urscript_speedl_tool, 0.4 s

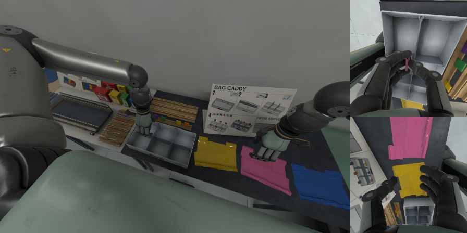R 354 490 180, 0 100 0, -30 0 -95, 50, tips 0 -35 145, 23 33 146, 0 33 146, -23 33 146. L -148 550 291, -6 98 -17, 31 18 93, 0, tips 0 7 144, 23 -3 145, 0 -10 147, -23 -2 145. Base. Head 17 54. Camera 1422, 0 82 58, 100 0 0

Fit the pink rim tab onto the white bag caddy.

speedl(in_tool([-0.001, 0.000, 0.000, 0.00, 0.00, 0.00]), a=5) # right
rq_move(154) # right
set_thumb([0.000, 0.000, 0.000]) # right
set_index([0.000, 0.000, 0.000]) # right
set_middle([0.000, 0.000, 0.000]) # right
set_ring([0.000, 0.000, 0.000]) # right
speedl(in_tool([0.077, -0.160, 0.038, 0.03, 0.00, 0.02]), a=5) # left
rq_move(255) # left
set_thumb([0.000, 0.000, 0.000]) # left
set_index([0.000, 0.000, 0.000]) # left
set_middle([0.000, 0.000, 0.000]) # left
set_ring([0.000, 0.000, 0.000]) # left
set_base([0.000, 0.000, 0.000])
set_head([0.00, 0.00])
